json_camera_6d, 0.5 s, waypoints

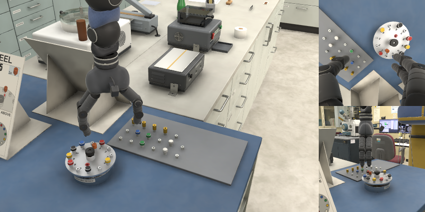R -134 45 918, -2 84 55, -96 15 -25, 120, tips 0 -74 177, 15 68 178, -15 69 178. Base. Camera 659, 0 -84 -55
{"arm": {"position": [-0.134, 0.045, 0.918], "rotation": [0.293, 0.527, -0.798, -0.956, 0.147, -0.254], "gripper": 0.120, "thumb": [0.000, -0.074, 0.177], "index": [0.015, 0.068, 0.178], "middle": [-0.015, 0.069, 0.178]}, "base": [0.000, 0.000, 0.000]}

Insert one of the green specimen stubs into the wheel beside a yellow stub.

{"arm": {"position": [-0.101, 0.043, 0.943], "rotation": [0.816, 0.316, -0.484, -0.578, 0.409, -0.706], "gripper": 0.084, "thumb": [0.000, -0.059, 0.177], "index": [0.015, 0.045, 0.178], "middle": [-0.015, 0.047, 0.178]}, "base": [0.000, 0.000, 0.000]}
